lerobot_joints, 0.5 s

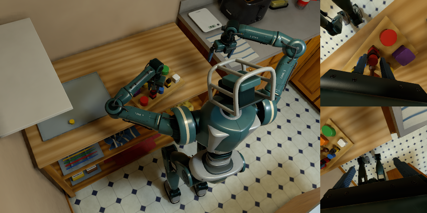R joints 149 29 -121 100 -42 87 -124, 386 -123 291, 1 0 -100, 0 -100 0, 110. L joints 82 60 -70 121 93 -103 -154, 381 240 109, 1 -1 -100, 58 82 0, 38. Torso joints 329. Base. Camera -404 555 1299, 47 -23 -85, -29 -95 10
{"right_j1.pos": 148.6, "right_j2.pos": 28.8, "right_j3.pos": -120.9, "right_j4.pos": 100.0, "right_j5.pos": -41.6, "right_j6.pos": 87.3, "right_j7.pos": -124.3, "right_grip.pos": 100, "left_j1.pos": 82.3, "left_j2.pos": 59.8, "left_j3.pos": -70.4, "left_j4.pos": 121.2, "left_j5.pos": 93.3, "left_j6.pos": -102.6, "left_j7.pos": -154.1, "left_grip.pos": 34, "t1.pos": 329.5, "forward.pos": 0.0, "left.pos": 0.0, "turn_left.pos": 0.0}

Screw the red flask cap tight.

{"right_j1.pos": 148.7, "right_j2.pos": 28.7, "right_j3.pos": -120.8, "right_j4.pos": 99.9, "right_j5.pos": -41.5, "right_j6.pos": 87.5, "right_j7.pos": -124.4, "right_grip.pos": 100, "left_j1.pos": 83.2, "left_j2.pos": 60.0, "left_j3.pos": -71.2, "left_j4.pos": 121.4, "left_j5.pos": 93.6, "left_j6.pos": -102.3, "left_j7.pos": -95.7, "left_grip.pos": 34, "t1.pos": 328.2, "forward.pos": 0.0, "left.pos": 0.0, "turn_left.pos": 0.0}
